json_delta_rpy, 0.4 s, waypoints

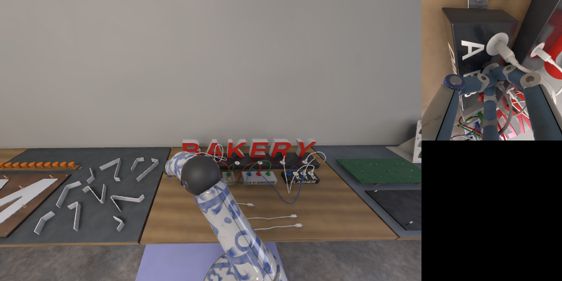R 610 248 55, 54 -28 -80, 73 -31 60, 0, tips 0 0 140, 10 4 145, -11 2 146. Base. Camera 25 149 716, 82 -2 -58, -2 -100 0

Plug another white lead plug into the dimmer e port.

{"arm": {"position": {"x": -0.1, "y": 0.1, "z": -0.4}, "rotation": {"roll": -0.3, "pitch": 0.4, "yaw": 0.0}, "thumb": {"thumb_x": 0.0, "thumb_y": -9.0, "thumb_z": 4.0}, "index": {"index_x": -5.9, "index_y": -1.0, "index_z": -3.9}, "middle": {"middle_x": 6.5, "middle_y": -0.1, "middle_z": -4.5}}, "base": {"forward": 0.5, "left": -0.2, "turn_left": 0.0}}
